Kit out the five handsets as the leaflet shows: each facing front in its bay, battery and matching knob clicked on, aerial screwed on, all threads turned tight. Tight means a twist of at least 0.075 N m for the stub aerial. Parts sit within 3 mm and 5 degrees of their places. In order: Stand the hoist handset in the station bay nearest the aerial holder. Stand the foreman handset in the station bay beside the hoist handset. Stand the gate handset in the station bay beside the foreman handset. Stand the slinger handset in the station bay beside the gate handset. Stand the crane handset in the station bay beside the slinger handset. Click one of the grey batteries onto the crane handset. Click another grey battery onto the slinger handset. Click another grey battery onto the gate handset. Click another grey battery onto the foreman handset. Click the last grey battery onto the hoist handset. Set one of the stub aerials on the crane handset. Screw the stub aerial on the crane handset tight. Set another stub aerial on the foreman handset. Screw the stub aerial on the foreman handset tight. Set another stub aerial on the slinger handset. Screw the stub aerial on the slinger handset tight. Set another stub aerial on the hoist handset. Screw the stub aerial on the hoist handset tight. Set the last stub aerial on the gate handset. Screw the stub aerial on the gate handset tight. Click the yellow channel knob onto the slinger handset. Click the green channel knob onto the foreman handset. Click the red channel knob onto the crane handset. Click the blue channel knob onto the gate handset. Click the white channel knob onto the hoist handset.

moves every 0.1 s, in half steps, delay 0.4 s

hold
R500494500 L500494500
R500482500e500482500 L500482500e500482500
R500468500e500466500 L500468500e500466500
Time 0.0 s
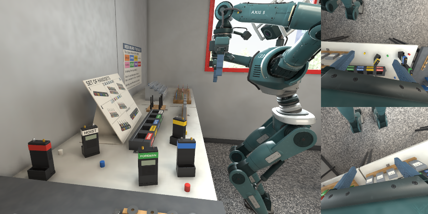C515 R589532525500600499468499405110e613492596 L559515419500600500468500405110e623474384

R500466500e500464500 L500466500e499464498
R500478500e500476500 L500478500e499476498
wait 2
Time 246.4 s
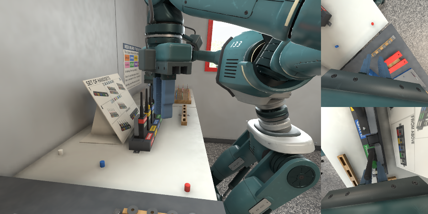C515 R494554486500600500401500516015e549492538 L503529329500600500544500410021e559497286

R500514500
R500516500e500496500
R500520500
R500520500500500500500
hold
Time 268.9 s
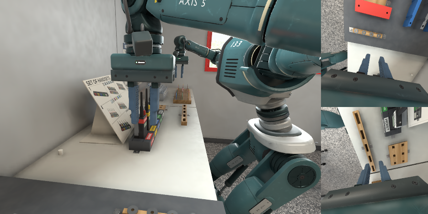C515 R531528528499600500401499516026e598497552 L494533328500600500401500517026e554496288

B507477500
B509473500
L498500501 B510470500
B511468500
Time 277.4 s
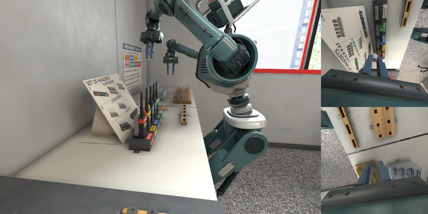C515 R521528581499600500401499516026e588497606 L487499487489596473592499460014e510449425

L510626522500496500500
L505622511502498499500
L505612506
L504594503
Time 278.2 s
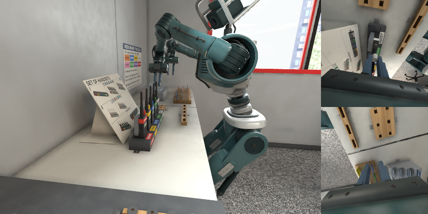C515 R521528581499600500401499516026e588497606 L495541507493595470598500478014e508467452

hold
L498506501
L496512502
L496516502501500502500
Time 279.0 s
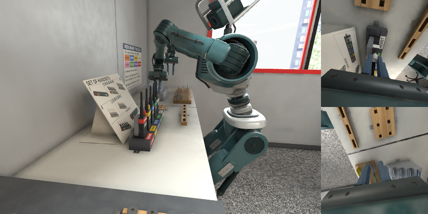C515 R521528581499600500401499516026e588497606 L494551507493595470597500478014e506473453

hold
hold
L500506500
L500514500
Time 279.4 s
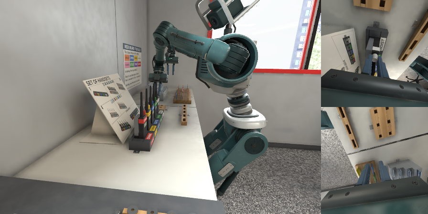C515 R521528581499600500401499516026e588497606 L495554507492595471597501478014e506475454

L500518500
L500522500
hold
hold
L497506499
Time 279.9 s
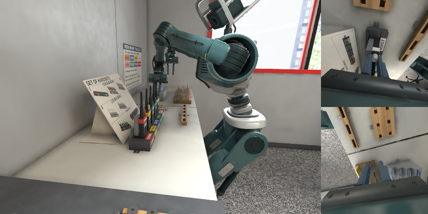C515 R521528581499600500401499516026e588497606 L495554507492595471597501478014e506475454

L497494499
L499492498
hold
L500496500
hold
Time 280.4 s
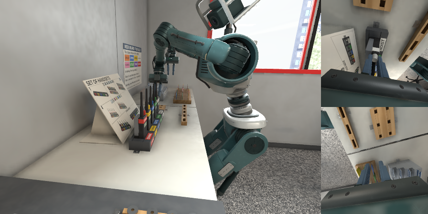C515 R521528581499600500401499516026e588497606 L495554507492595471597501478014e506475454

hold
L500502500
L500506500500500500512
L500506500
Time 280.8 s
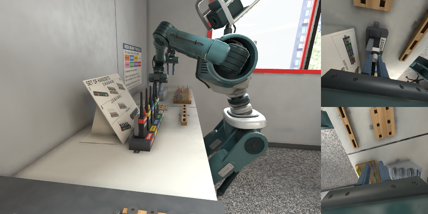C515 R521528581499600500401499516026e588497606 L494554507492595471597501478014e505475453

hold
hold
L500496500
L504476500499504498500
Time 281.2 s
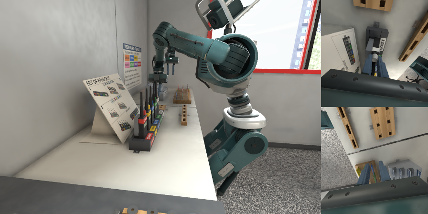C515 R521528581499600500401499516026e588497606 L494554507492595471597501478016e505475454

L512454501501512497500
L535438499507532490500e503458474
L559432499511554482500e499454461
L573434495515570480500
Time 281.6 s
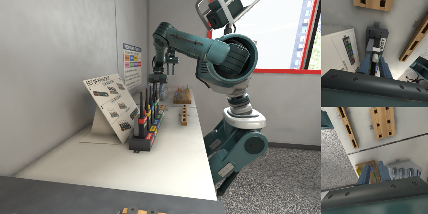C515 R521528581499600500401499516026e588497606 L494554507492595471597501478026e505475454

L575444491516576482500
L571452482517578483500
L565458474517576485500
L548468462515566489500e483498440
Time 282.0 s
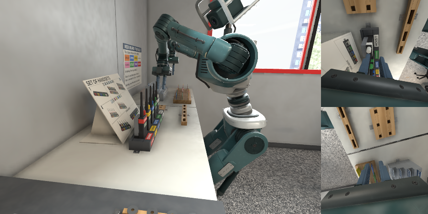C515 R521528581499600500401499516026e588497606 L502542507493597477589495455026e506467448

L528480456512554492500e485500439
L506492455506534495500
L492500460503516496500
L491502476
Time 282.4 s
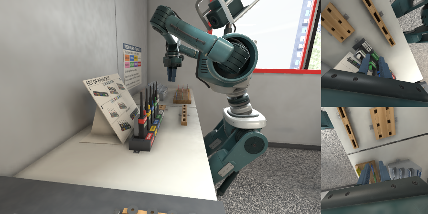C515 R521528581499600500401499516026e588497606 L518531504496600492548495412026e503464436

hold
hold
L500500500500500500500
L500500500
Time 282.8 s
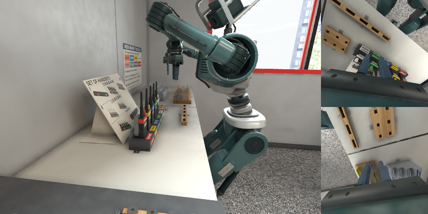C515 R521528581499600500401499516026e588497606 L521528494499600499521499402026e500464424

hold
hold
hold
hold
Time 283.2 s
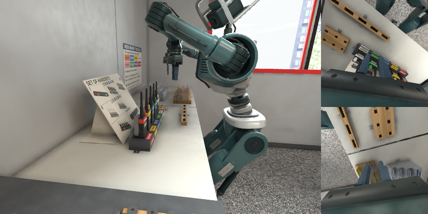C515 R521528581499600500401499516026e588497606 L520528493499600499521499402026e499465422

hold
hold
hold
hold
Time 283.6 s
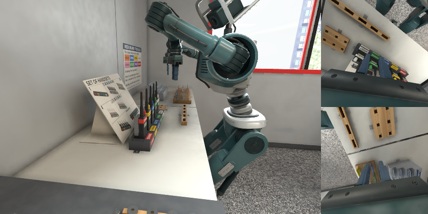C515 R521528581499600500401499516026e588497606 L520528493499600499521499402026e499465423

hold
hold
hold
hold
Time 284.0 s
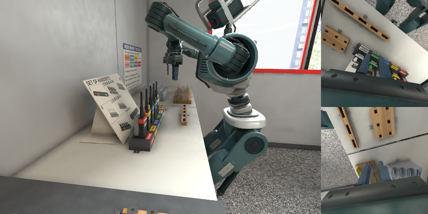C515 R521528581499600500401499516026e588497606 L520528493499600499521499402026e499465423

done
